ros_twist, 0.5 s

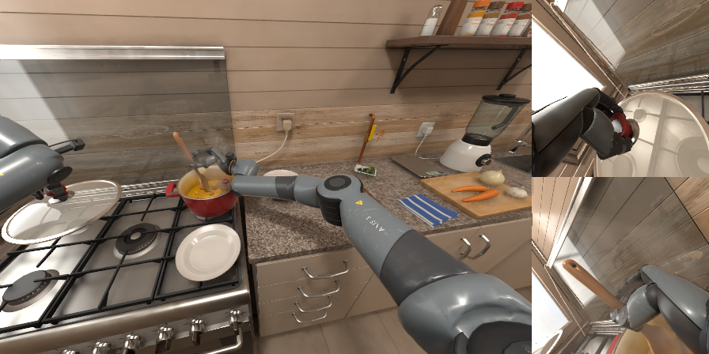R 788 92 186, 5 98 -17, 97 -1 25, 15, tips 17 30 123, 25 62 124, 6 61 124, -14 60 120. L 647 427 216, 9 9 -99, -71 -69 -12, 28, tips 17 -22 123, 26 -69 124, 6 -63 123, -14 -62 121. Base. Head -15 34. Camera 137 -22 520, 80 -22 -56, -26 -97 0

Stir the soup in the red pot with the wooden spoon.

right_twist: {linear: {x: -0.006, y: -0.039, z: -0.008}, angular: {x: 0.00, y: 0.00, z: 0.00}}
right_gripper: {position: 0.000}
right_thumb: {thumb_x: 0.000, thumb_y: 0.000, thumb_z: 0.000}
right_index: {index_x: 0.000, index_y: 0.000, index_z: 0.000}
right_middle: {middle_x: 0.000, middle_y: 0.000, middle_z: 0.000}
right_ring: {ring_x: 0.000, ring_y: 0.000, ring_z: 0.000}
left_twist: {linear: {x: 0.000, y: 0.000, z: 0.000}, angular: {x: 0.00, y: 0.00, z: 0.00}}
left_gripper: {position: 0.013}
left_thumb: {thumb_x: 0.000, thumb_y: 0.000, thumb_z: 0.000}
left_index: {index_x: 0.000, index_y: 0.000, index_z: 0.000}
left_middle: {middle_x: 0.000, middle_y: 0.000, middle_z: 0.000}
left_ring: {ring_x: 0.000, ring_y: 0.000, ring_z: 0.000}
cmd_vel: {linear: {x: 0.000, y: 0.000}, angular: {z: 0.000}}
head: {pan: 0.00, tilt: 0.00}
